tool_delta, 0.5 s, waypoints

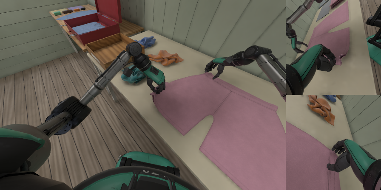R 421 421 468, 0 100 1, -26 -1 97, 53, tips 15 13 125, 21 81 126, 4 81 126, -12 81 122, -27 83 109. L 50 386 308, -1 100 0, -94 -1 34, 0, tips 15 -48 120, 18 -61 125, 5 -59 124, -12 -55 122, -27 -56 109. Base. Head 10 45. Camera 459, -2 81 59, 100 3 0

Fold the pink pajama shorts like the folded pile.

R502500508500500500499t500501500i500499500m500499500r500500500l499499500 L500501500501499500500t505477487i501521491m500508496r500499500l500500500 B500500501
